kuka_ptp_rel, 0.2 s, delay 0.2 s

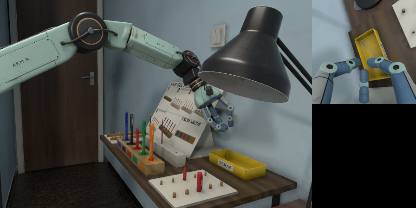R joints 9 43 54 -36 58 -103, 676 -238 141, 22 -57 -80, -28 74 -61, 16, tips 0 -17 146, 14 8 146, -14 8 146. Torso joints 155. Base. Camera 31 -698 309, 60 79 -13, 79 -61 2

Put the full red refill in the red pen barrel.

PTP_REL {A1 -1.33, A2 -3.33, A3 1.15, A4 8.55, A5 5.73, A6 -2.28}
GRIP(10.7)
SET_thumb({thumb_x 0.0, thumb_y -1.0, thumb_z 0.9})
SET_index({index_x 1.4, index_y 0.5, index_z 1.2})
SET_middle({middle_x -1.5, middle_y 0.4, middle_z 1.2})
